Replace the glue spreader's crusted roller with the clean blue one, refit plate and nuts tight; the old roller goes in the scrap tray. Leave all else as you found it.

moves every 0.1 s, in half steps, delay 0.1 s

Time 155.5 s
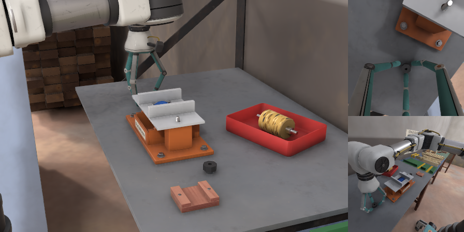C522 R478619572500600500403500478033t500477699i520511700m479512699e492533483

Rt500504500i495498500m503498500
Rt500504500i495498500m503498500
Rt500504500i495498500m503498500
Rt500505500i499500500m499500500
Rt500505498i493496497m507496498
Rt500510496i485491494m515491495
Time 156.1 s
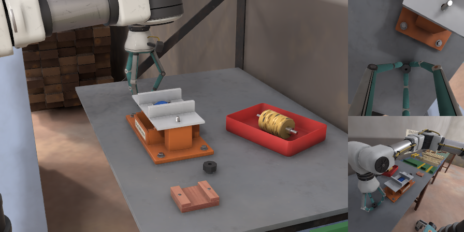C522 R478619572500600500403500478026t500482700i515510700m481511699e492533483

R498496500t500515494i479486490m523487491
R498484500i480488492
R498466500500498498500i480489492
R498438500500482498500m520488492
R498414500500462500500i479490492
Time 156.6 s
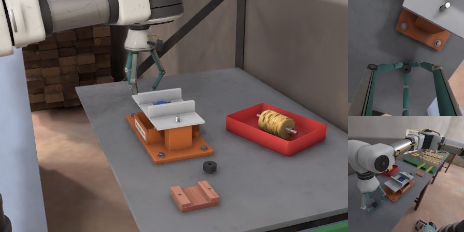C522 R478617572500600500403500477022t500484698i514508699m483510699e492531482

R500394498500440500500e499450490
R501390492500424500500e499448488
R508400475500416500500
R514420451500412500500
R525448420500410500500
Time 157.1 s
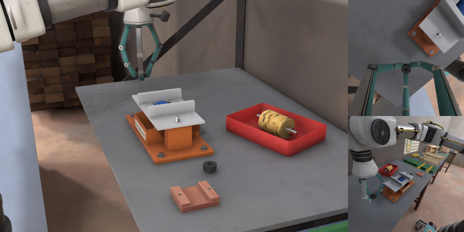C522 R478597570500600500423500437022t500484698i514508699m483510699e493522478

R533472397500410500500e539498401
R536488385498410500500
R534496389498410500500
R529504402498410500500
R523512422498412500500t500513496i479491492m522489492
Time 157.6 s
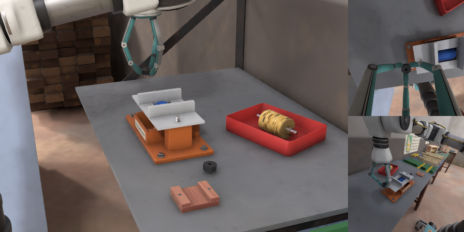C522 R486592550500600500475500403022t500484698i514508699m483510699e501523457

R515520449498430500500
R506522474500450500500
R501518492
hold
R498502502498496500500
